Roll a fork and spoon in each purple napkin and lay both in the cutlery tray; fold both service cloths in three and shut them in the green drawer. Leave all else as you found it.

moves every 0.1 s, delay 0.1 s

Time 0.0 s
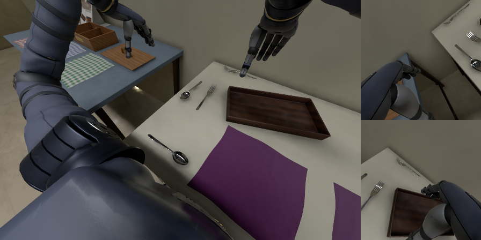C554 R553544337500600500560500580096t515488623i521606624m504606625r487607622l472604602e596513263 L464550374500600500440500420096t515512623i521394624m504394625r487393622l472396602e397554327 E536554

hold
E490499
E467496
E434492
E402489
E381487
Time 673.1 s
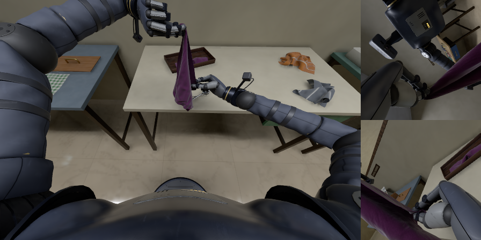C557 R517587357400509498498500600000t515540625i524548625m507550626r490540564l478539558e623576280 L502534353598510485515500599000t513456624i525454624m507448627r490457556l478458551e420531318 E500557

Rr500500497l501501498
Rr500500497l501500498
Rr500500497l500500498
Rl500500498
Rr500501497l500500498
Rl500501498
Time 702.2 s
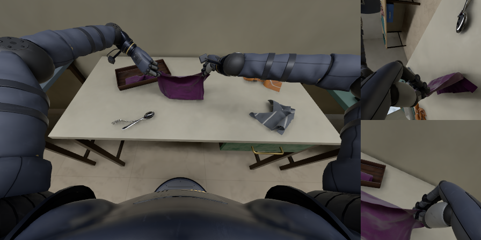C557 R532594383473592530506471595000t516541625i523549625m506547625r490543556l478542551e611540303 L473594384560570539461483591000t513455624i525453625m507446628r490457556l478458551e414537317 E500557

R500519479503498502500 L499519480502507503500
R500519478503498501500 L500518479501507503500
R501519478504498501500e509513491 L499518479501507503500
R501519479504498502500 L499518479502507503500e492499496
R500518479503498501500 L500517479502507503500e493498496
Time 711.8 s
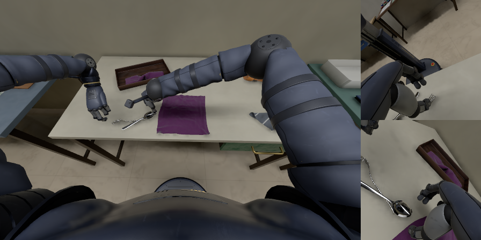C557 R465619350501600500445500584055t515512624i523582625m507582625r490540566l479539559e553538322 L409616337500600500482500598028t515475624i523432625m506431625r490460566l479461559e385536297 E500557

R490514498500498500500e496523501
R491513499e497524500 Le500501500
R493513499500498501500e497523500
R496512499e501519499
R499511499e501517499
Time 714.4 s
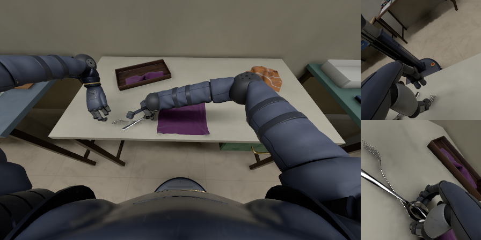C557 R459634349500600500442500582041t515520624i523576625m506576625r490540566l478539560e551561321 L409616337500600500482500598028t515475624i523432625m506431625r490460566l479461559e385536297 E500557

Rt500506499i500496500m500496499r500500499l501500498
Rt500501500i500499500m500499500r499500500l501500500
Rt500504500i500497500m500497500r499500499l500500499
Rt500498500m500499500r500500501l500500501
Rt500503500i500498500m500498500
Rt500508498i500495499m500496499r500501498l500500498
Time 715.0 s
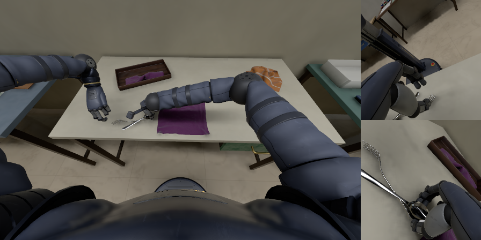C557 R459634349500600500442500582034t515523624i523572625m506572625r490540565l478539559e551561321 L409616337500600500482500598028t515475624i523432625m506431625r490460566l479461559e385536297 E500557

Rt501512498i500494499m500495499r500500497l501500497
Rt501511498i500494499m500495499r500500497
Ri500496499m500496499r500500497l501501498
Rt500503500i500497500r500500497l501501498
Rt499498501i500500501m500500501r500500497l500500498
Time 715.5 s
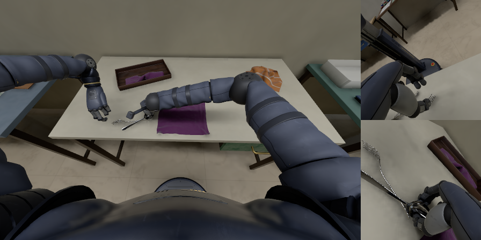C557 R459634349500600500442500582016t516535622i523566624m506566624r490540562l479539556e551561321 L409616337500600500482500598028t515475624i523432625m506431625r490460566l479461559e385536297 E500557

Rt499496501i500502501m500502501r500500497l500500498
Rt499494501r500501498
Rt500495501r500501500
Rt500493501i500502500m500503501r500500507l500499506
hold
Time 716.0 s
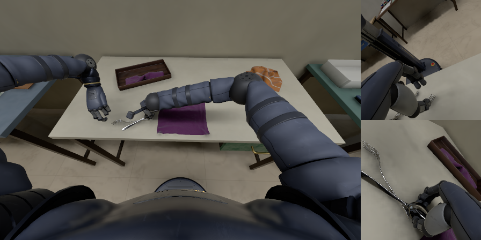C557 R459634349500600500442500582022t515530623i524567625m506567624r490541559l479540553e551561321 L409616337500600500482500598028t515475624i523432625m506431625r490460566l479461559e385536297 E500557

hold
hold
hold
hold
R500498500
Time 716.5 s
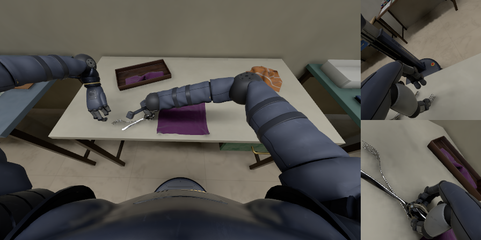C557 R459634349500600500442500582029t515525624i524569625m506570625r490541566l479539559e551561321 L409616337500600500482500598028t515475624i523432625m506431625r490460566l479461559e385536297 E500557

R500496500e502503500
R500493500e504507499
R501492499e504506499
R501490500
R501489500
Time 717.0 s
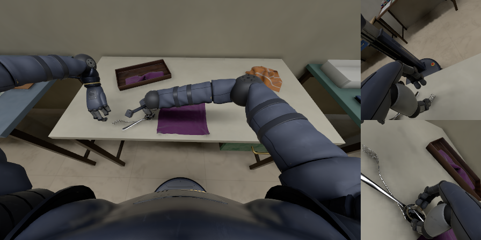C557 R459631349500600500442500582029t515525624i524569625m506570625r490541566l479539559e552563321 L409616337500600500482500598028t515475624i523432625m506431625r490460566l479461559e385536297 E500557

R501486500
R502485500
R501490500
hold
hold
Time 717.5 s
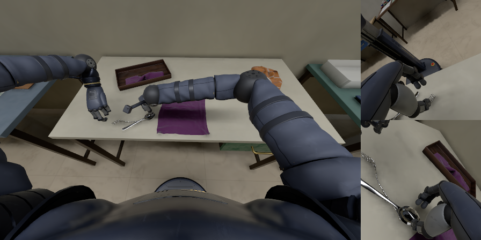C557 R460625349500600500442500582029t515525624i524569625m506570625r490541566l479539559e553560322 L409616337500600500482500598028t515475624i523432625m506431625r490460566l479461559e385536297 E500557

R500500500
R501499500t500496500i500504500m500504500 L502501500500501500500t500496500i500504500m500504500
R502498500t500487500i500513500m500512500 L510504501500505500500t501493499i500503499m500503499r500500499
R503497501m500512500 L519506502500509500500t500497500i500503500m500503500r499500500
R503496501 L522507503500510500500t500494499i500503500m500504499r500500499
R503496501 L521508503500510500500t501486495i499507498m500507497r500500497l500500498
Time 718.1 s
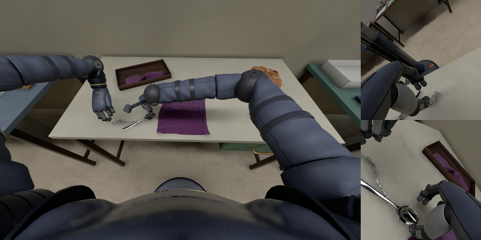C557 R461624349500600500442500582052t515513624i524581625m506581626r490541566l479539559e554559322 L415618338500600500491500600020t515470624i523435625m506435625r490460566l479461559e387536299 E500557

R503496501 L518509502500511500500t500498500i500501500m500501500r501500500l501500500
R503496501 L515508501500511500500t499506502i500498501m500497502r500500501l500500501
R503496501 L511508501500511500500m500496502
R503496501 L508509501500510500500t500505501
L506509500500506500500
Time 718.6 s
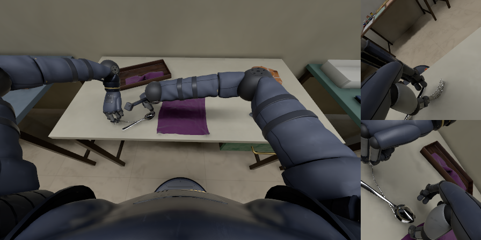C557 R462622350500600500442500582055t515512624i524582625m506582625r490541566l479539559e556558322 L423623339500600500512500599018t515469624i523436626m506436625r490460566l478461560e394538306 E500557

L503509500
L502509500
L502509500
L502510500e500508500
L501510500e498512499
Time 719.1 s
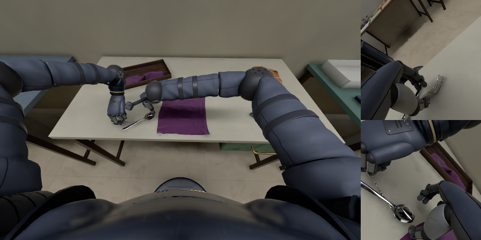C557 R462621350500600500442500582055t515512624i524582625m506582625r490541566l479539559e556558322 L425628339500600500516500599019t515470624i523436626m506435625r490460566l478461560e396541308 E500557

L500510500e499511500
L500510499e501506501
L500506499
hold
hold
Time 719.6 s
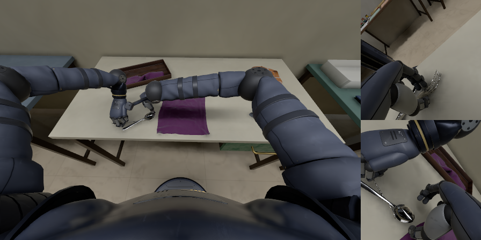C557 R462621350500600500442500582055t515512624i524582625m506582625r490541566l479539559e556558322 L425633339500600500515500599019t515470624i523436626m506435625r490460566l478461560e397545308 E500557

hold
L500500500
Lt500495500i500506500m500505500
hold
Lt500495500i500506500m500505500
Lt500496500i500506500m500505500
Lt500496500i500506500m500505500
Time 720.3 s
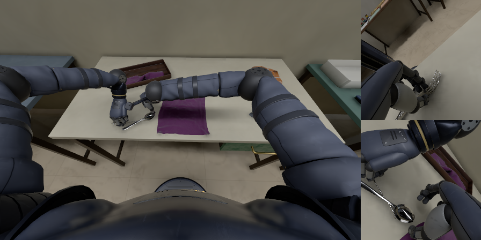C557 R462621350500600500442500582055t515512624i524582625m506582625r490541566l479539559e556558322 L425633339500600500515500599008t515465624i523443626m506441625r490460566l478461560e397545308 E500557

Lt500496500i500506499m500505500
Lt500496500m500505500
Lt500499499m500501499
Lt501492497i499504499m500503498r500500499l501500499
Lt502484494i498508497m499506496r500500497l501500497
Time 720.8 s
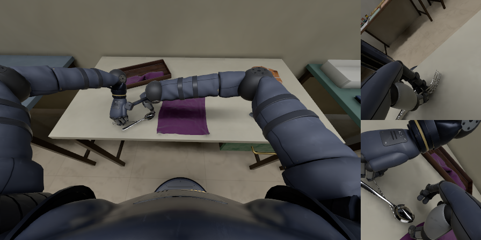C557 R462621350500600500442500582055t515512624i524582625m506582625r490541566l479539559e556558322 L425633339500600500515500599001t515463624i524448625m506446625r490460566l478461560e397545308 E500557

Lt502480492i498510496m499508496
Lr500500497l501500497
Li497510496m499509496r500500497l501499497
hold
Lr500500497l500500498
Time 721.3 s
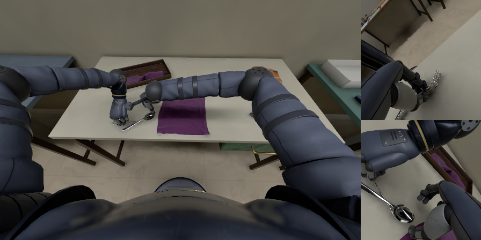C557 R462621350500600500442500582055t515512624i524582625m506582625r490541566l479539559e556558322 L425633339500600500515500599000t515461624i524449625m506447625r490460561l479460555e397545308 E500557

Ll500500498
Lr500499497l500500498
hold
Lm500508496l500499499
hold
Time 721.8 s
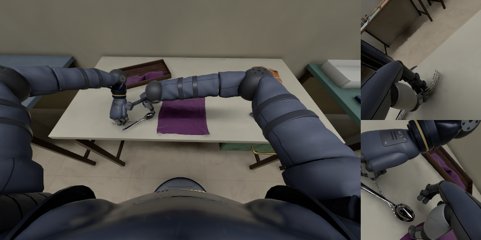C557 R462621350500600500442500582055t515512624i524582625m506582625r490541566l479539559e556558322 L425633339500600500515500599000t515461624i523449626m505447625r490459558l479460552e397545308 E500557

Lr499499499l500499499
hold
hold
L500499499r500499499l500499499
hold
hold
